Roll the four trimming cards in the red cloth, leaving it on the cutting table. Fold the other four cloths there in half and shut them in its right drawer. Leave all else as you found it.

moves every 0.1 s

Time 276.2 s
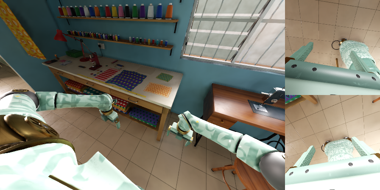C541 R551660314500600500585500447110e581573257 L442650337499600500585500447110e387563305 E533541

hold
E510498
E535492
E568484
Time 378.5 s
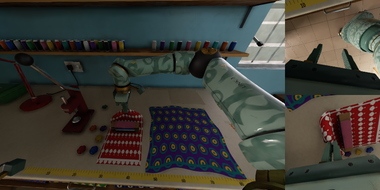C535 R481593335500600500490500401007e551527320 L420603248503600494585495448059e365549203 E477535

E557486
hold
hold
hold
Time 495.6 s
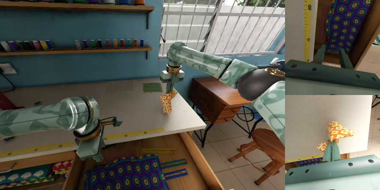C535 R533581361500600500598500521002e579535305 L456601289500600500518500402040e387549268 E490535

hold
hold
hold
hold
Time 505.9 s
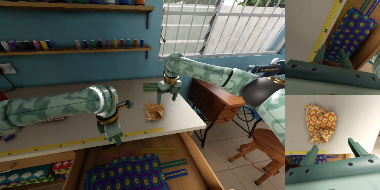C535 R529590351499600500593501536089e584541303 L470599303506600504544501410040e398547276 E490535

R524499508500491499500 L527496527503484497500
R524499508500490499493 L526495527503484497500
R524498508500490500500 L526494526503484496500
R525498508500491500493 L526495527503484496500e526502510
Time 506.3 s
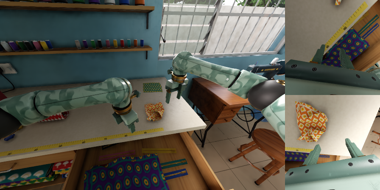C535 R541589355500600499586501551067e589542302 L482597316509599510567502426043e409546282 E490535

R524499508501490500500 L527496527503484496500
R524499508501490500493 L526497527503485496500
R524498507500490499500 L524498525503486497500
R523498507500491499500 L523501523503488497500
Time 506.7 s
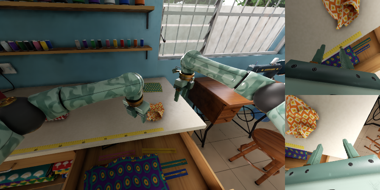C535 R552589359500600500577500563060e592544300 L493596327511598516582500442043e422546285 E490535

R514499504 L520506520
R504499501501499500500 L518510518501498499500
L517513516
R499499499500500500500 L515513514
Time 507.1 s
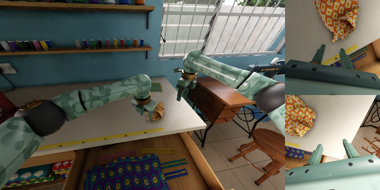C535 R554589359500600500576500565060e593544299 L501601335511598517584500445043e433549287 E490535

L509508509
hold
hold
hold
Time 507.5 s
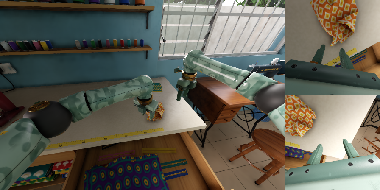C535 R554589359500600500576500565060e593544299 L503602337511598517584500445043e437550287 E490535

R500500500 L500501500500500500493
L501502500
L501503501
R500499499 L501504501
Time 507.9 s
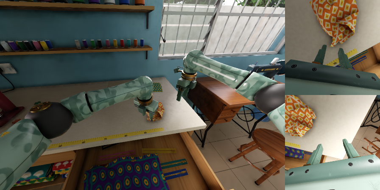C535 R554589360500600500576500565060e593544299 L503604337511598517584500445036e437551287 E490535

L502505501
L502505501
L502504501
L501504501501500500497
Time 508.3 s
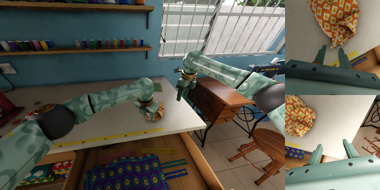C535 R554589359500600500576500565060e593544299 L504606338511598517584500445036e438552287 E490535

L501505501
L501505501
L501505501
L501504501
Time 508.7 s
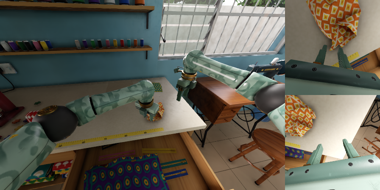C535 R554589360500600500576500565060e593544299 L504608339511598518584500445033e439554286 E490535

L501504500
L500505500
L500505500
L500505500
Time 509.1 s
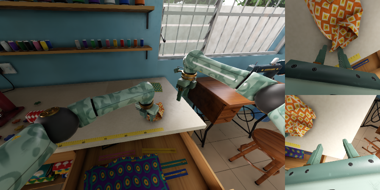C535 R554589360500600500576500565060e593544299 L504611339511598518584500445033e440555286 E490535

L500505499
L500505499
L500505499
L500503500
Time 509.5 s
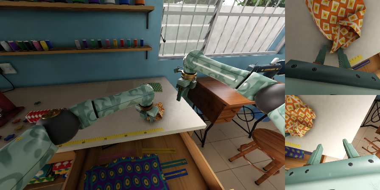C535 R554589360500600500576500565060e593544299 L504613339511598518584500445033e440557286 E490535

hold
hold
L500500499500500500493
hold
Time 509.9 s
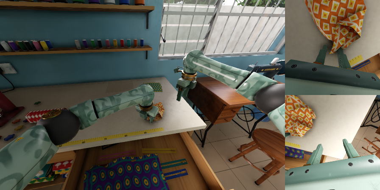C535 R554589360500600500576500565060e593544299 L504613339511598518584500445026e440557286 E490535

L500499499
hold
hold
L500499500500500500492
hold
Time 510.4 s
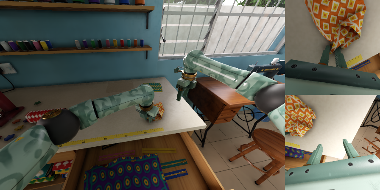C535 R554589360500600500576500565060e593544299 L504613339511598518584500445018e440557286 E490535

hold
L500500499500500500492
hold
hold
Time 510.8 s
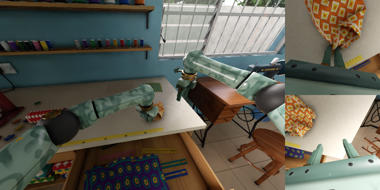C535 R554589360500600500576500565060e593544299 L504613339511598518584500445010e440557286 E490535

hold
L500499499500500500497
hold
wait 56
L498496499
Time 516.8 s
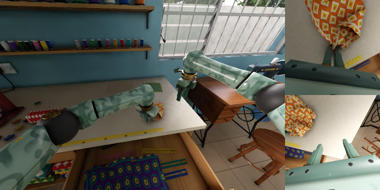C535 R554589360500600500576500565060e593544299 L504613339511598517584500445008e440557286 E490535

L496493498
L495492497
L493492496500501499500
L490494495500502500500
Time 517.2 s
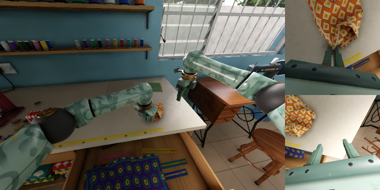C535 R554589360500600500576500565060e593544299 L502610338512598518583500445008e437556286 E490535

L486496495499503501500
L484498493499505501500
L482499493499506501500
L480500493499505501500
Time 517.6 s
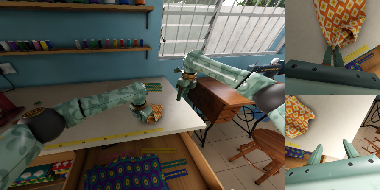C535 R554589360500600500576500565060e593544299 L496609335512598516579500439008e429555286 E490535

L480499493499505501500
L481499492499506501500
L481499492498505501500
L480499492498505501500
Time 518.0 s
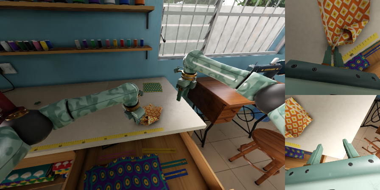C535 R554589360500600500576500565060e593544299 L488609333512598514575500434008e420556284 E490535

L480499493499506501500
L481500493499506501500
L481499493499505501500
L480499493499505501500
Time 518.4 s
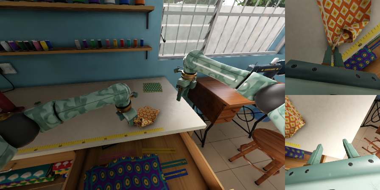C535 R554589360500600500576500565060e593544299 L479609330511599511569500428008e413556282 E490535

L482499493499505501500
L489499495
hold
hold
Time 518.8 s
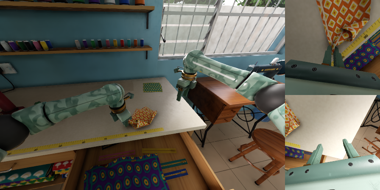C535 R554589360500600500576500565060e593544299 L473609328511599510565500424008e408556280 E490535

hold
R484501498500495500497
R468504496500490500500
R461505496500488500497
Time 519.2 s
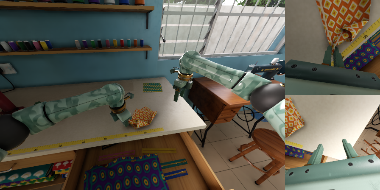C535 R547590359500600500571500571057e590545301 L473609328511599510565500424008e408556280 E490535

R461505496500489500493
R463505496500489500500
R463505496500488500497
R462505496501489500500
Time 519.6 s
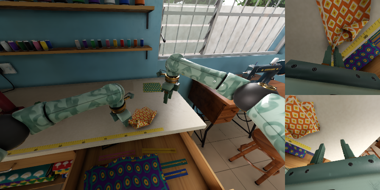C535 R533592357500600500559500581047e580546305 L473609328511599510565500424008e408556280 E490535

R462505495501489500497
R463504495500489500500
R465504496500489500500
R479503498500493500500
